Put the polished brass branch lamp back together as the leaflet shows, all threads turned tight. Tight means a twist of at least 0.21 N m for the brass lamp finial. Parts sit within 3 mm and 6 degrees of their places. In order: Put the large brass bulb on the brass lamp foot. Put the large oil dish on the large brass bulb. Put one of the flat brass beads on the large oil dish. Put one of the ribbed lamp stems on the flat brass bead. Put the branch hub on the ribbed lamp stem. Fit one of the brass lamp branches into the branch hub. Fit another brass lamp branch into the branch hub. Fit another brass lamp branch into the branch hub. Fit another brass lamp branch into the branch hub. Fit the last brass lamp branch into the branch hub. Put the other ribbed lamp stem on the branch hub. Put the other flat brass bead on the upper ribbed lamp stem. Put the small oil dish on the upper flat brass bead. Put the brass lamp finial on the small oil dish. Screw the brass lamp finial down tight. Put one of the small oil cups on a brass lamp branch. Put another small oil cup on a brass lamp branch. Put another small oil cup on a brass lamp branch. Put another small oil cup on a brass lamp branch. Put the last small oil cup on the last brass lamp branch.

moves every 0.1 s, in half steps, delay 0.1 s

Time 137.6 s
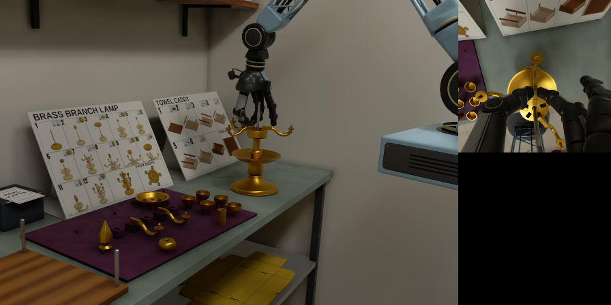C513 R519566647494599515569493572001t500487675i530595676m500512677r470596676e593420586

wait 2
Rt500511496m500483493
R500500500t500499500m500499500
Rm500501500
hold
R502500500t500500499m500500499
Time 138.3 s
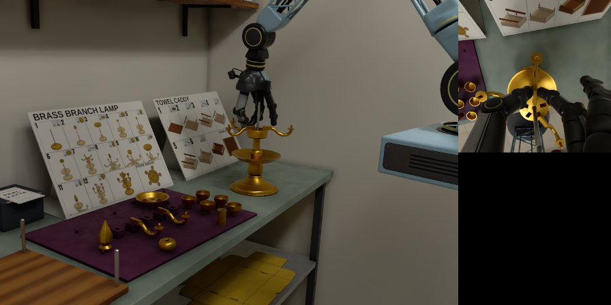C513 R519565647494599515569493572006t500485676i530595676m500514678r470596676e593420586

Rt500499500
Rt500496500m500503500
Rt500496500m500504500
Rt500496500m500503500
Rt500498500m500501500
R500492500i500505497r500505497
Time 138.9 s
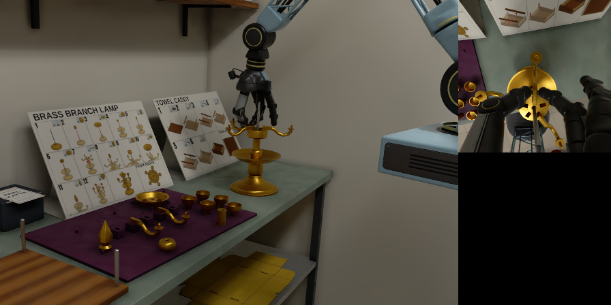C513 R519565647494599515569493572013t500481675i530595676m500518678r470596676e593420586

R500476500t500499500i500516491r500516491
R500452500i500517491r500519489
R498426500i500516490m500501500r500519488
R493406493i500514490r500514490e538470470
R485402474500498500500t500499500i500511491r500509493
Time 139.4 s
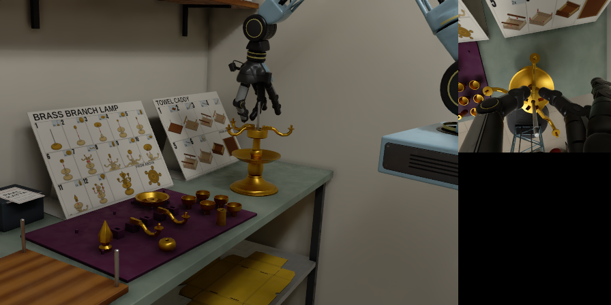C513 R519554647494599516569493572015t500480675i530614665m500518678r470617663e598415581

R474420452500496498500r500505496
R457456426500494498500i500504497
R444492411
R443516404500496498500r500502498
R445526405
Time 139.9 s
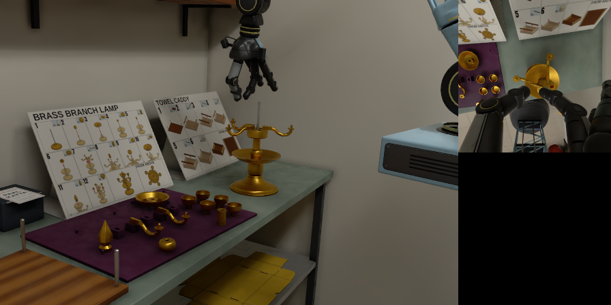C513 R509541631494599516567492574016t500479675i530625657m500519678r470623659e597412571

R445530405502496500500
R445530405502496500500e464510479
R445528405500496500500
R445528407500496500500
R445530407
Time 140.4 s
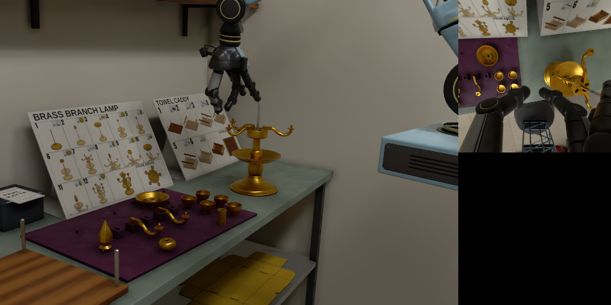C513 R495549607494598517564491576016t500479675i530625657m500519678r470623659e587414565

R443528404500496500500
R445528405500496500500
R445530405502496500500e451522474
R445528405502496500500
R445528407
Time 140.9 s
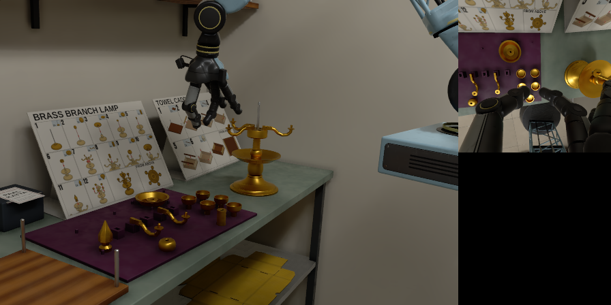C513 R480556583494598517562490578016t500479675i530625657m500519678r470623659e575419558

R447528407500496500500
R445530405
R445528405500496500500
R445528407502496500500e448536463
R445528407
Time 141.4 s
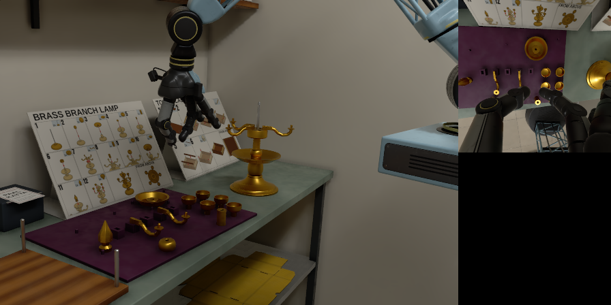C513 R466564559494598518559489580016t500479675i530625657m500519678r470623659e561427548

R447534407500496500500
R447542409
R453558420500496500500
R463576437502496500500
R477592457e448558478
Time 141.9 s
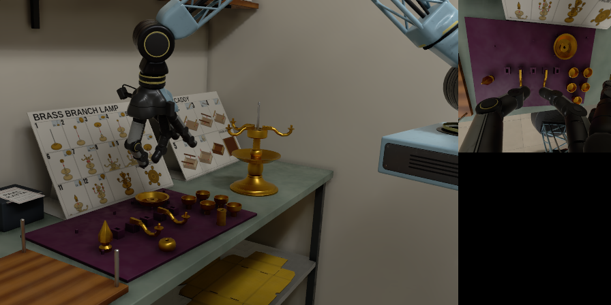C513 R453575537495598518557488581016t500479675i530625657m500519678r470623659e547440538

R491600479500498502500
R497594496
R502574502500498502500
R502546502
R502520500
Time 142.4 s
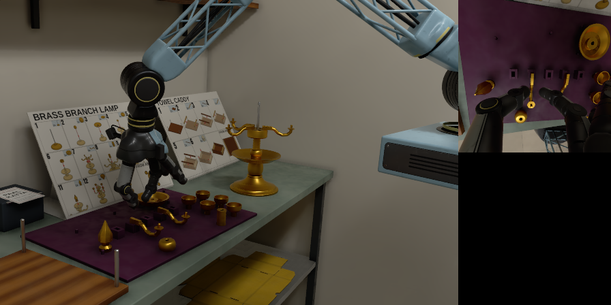C513 R451597533495598519555487582016t500479675i530625657m500519678r470623659e538452535

hold
hold
hold
hold
R498510502
R496522501
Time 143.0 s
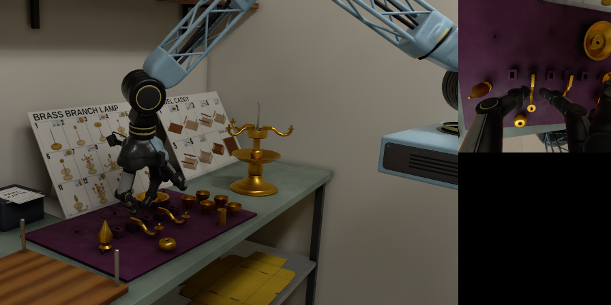C513 R451598533494598519555488582016t500479675i530625657m500519678r470623659e538452535

R496536501
R496542500
R500540500
R500530500e490520503
R502516500
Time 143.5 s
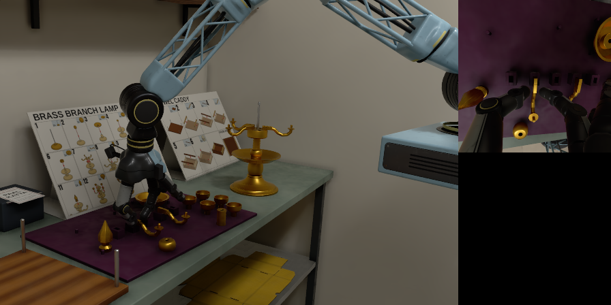C513 R450607533494598519555487582016t500479675i530625657m500519678r470623659e534458534

hold
hold
hold
hold
Rt500503500m500498500r500502498
Rt500504500m500496500
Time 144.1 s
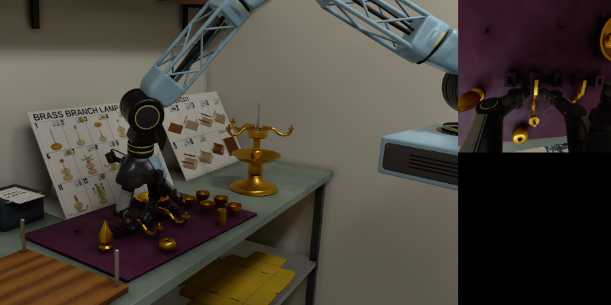C513 R450609533494598519555488582015t500480675i530625657m500518678r470623659e534459535

hold
Rt500504500m500496500
Rt500504500m500501500
Rt500504500m500501500
Rt500503499m500494498
R500500502t500509496i500495504m500483493r500499501
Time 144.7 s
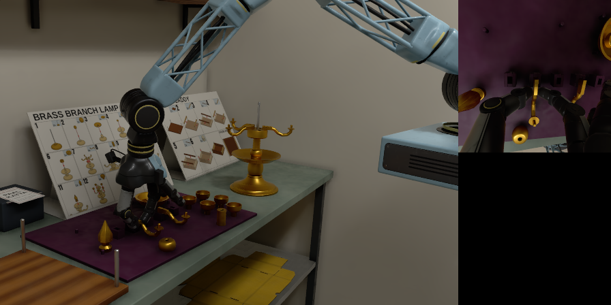C513 R450609533494598519555488582008t500485676i530625657m500517678r470622660e534459535

Ri500493506r500494505
Rt500509496i500493506m500485494r500491507
Ri500492506r500491507
Ri500492506r500493505
Ri500492506r500493504
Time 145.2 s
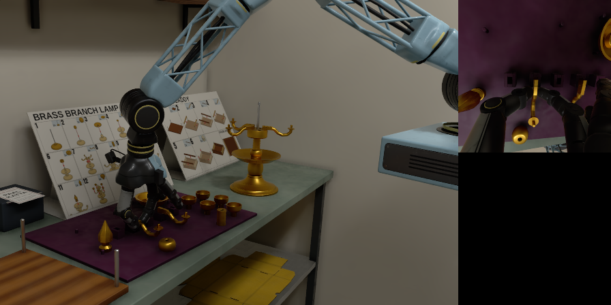C513 R450609533494598519555488582004t500486675i530615665m500514677r470613667e534459535

Ri500492505
R500490500i500492505r500494503
R500474500i500493504r500492504
R500456500t500510496i500493504m500484494r500492504
R500444500t500512495m500481492r500492504
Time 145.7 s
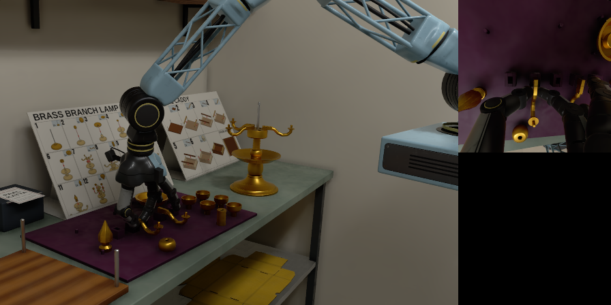C513 R450606533494598519555488582004t500486675i530604672m500513677r470602673e536456535

R507432511500496500500t500514494i500496502m500478490r500494503
R519418527502488500500t500509496i500496502m500486494r500495502
R534416549502478500500t500511495i500497501m500483493e551432541
R548428566502472498500t500513494m500480491r500499500e558432553
R556442583502470498500t500515493i500498500m500476489e561436558
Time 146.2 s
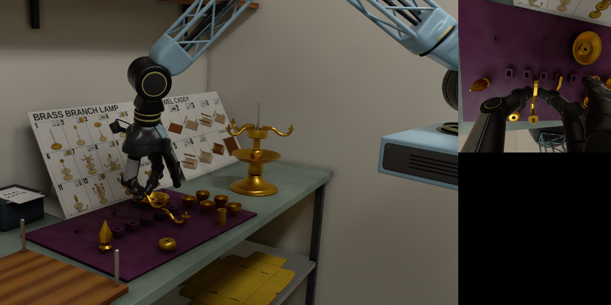C513 R454587539491598519546487588004t500486675i530597676m500513677r470594677e547441542

R558446588504470499500t500517492i500498501m500473487e564438554
R560448586504472500500t500519490m500470484e566442552
R562450588504472499500t500520489m500469483
R562450588502470498500t500520490
R560448588502470500500
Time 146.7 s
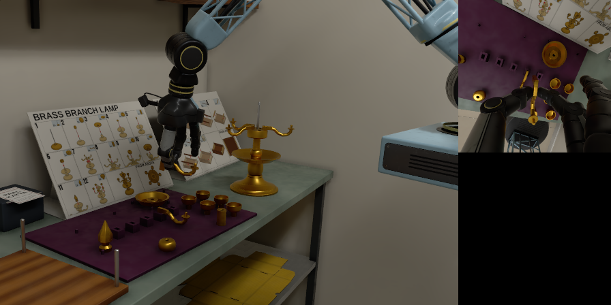C513 R469574561486597520522483596003t500487675i530595676m500513677r470594676e564426554

R560448588502470500500
R560450588504472500500
R560450588504472500500e580464550
R560452586502472500500e580466540
R560452588502472500500e576466521
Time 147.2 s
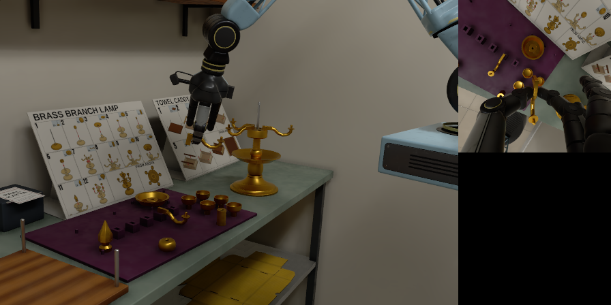C513 R484561583480596519497480598003t500487675i530595677m500513677r470594676e585415565

R558452586502472500500e568466502
R556452581502472500500e563470496
R555452581502472502500e561474497
R555454581502472502500e559478499
R555454581502472502500e552480500
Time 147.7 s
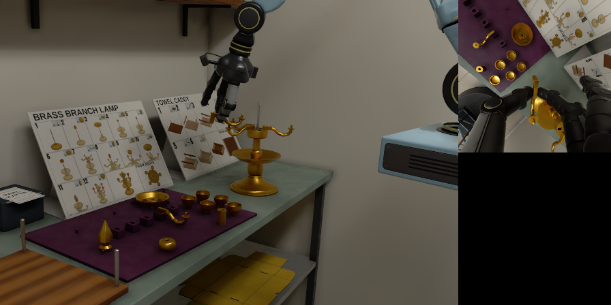C513 R499550604474595515473478594003t500487675i530595677m500513677r470594676e601408565

R555454581502472502500e549482498
R555454581502472502500e542486499
R555454581502474502500e536490498
R555454581502472502500e532492498
R554454583502472502500e532494506
